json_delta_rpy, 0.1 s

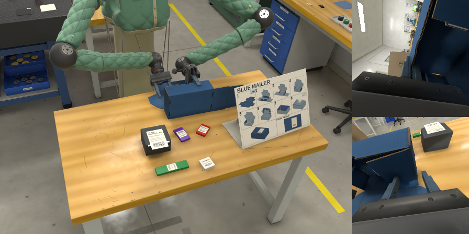R 623 -53 85, 88 0 -47, -1 -100 0, 59. L 688 100 153, 100 -2 3, 3 0 -100, 2. Base. Camera 1864 -550 1177, -67 30 -68, 38 92 4

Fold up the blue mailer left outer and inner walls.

{"right": {"position": {"x": 10.4, "y": 1.5, "z": -3.1}}, "left": {"position": {"x": 0.2, "y": 0.4, "z": -0.2}, "grip": 0.00}}
